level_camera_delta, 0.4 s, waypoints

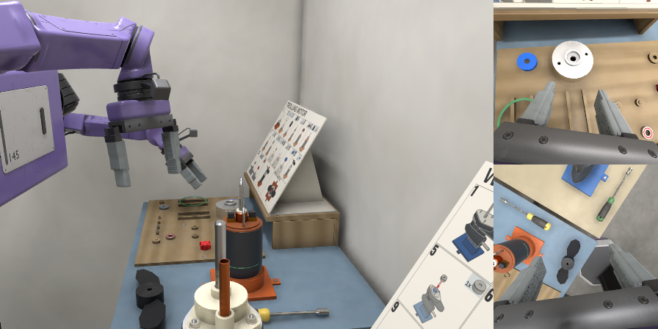R -163 200 686, 13 98 -12, -66 0 -75, 94. L -153 411 1312, 64 77 -10, -15 -1 -99, 59. Base. Camera 535, 0 26 97, 100 0 0

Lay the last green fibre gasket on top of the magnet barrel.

R500500500 L469558587498506482500 B500500500
